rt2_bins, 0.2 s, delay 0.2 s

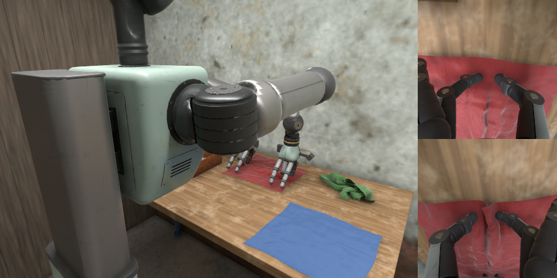R 655 -123 17, 2 1 -100, -100 5 -2, 29, tips 0 -26 144, 23 100 131, 0 21 145, -23 100 131. L 668 98 17, 3 13 -99, 100 -5 2, 18, tips 0 21 142, 23 -96 134, 0 -15 143, -23 -97 134. Base. Camera -295 -513 520, 72 62 -32, 65 -76 -2

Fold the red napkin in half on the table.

0 128 128 128 128 128 128 234 128 127 129 128 125 130 128 132 130 128 125 130 128 128 128 128 128 128 182 128 128 128 128 128 128 128 128 128 128 128 128 128 128 128
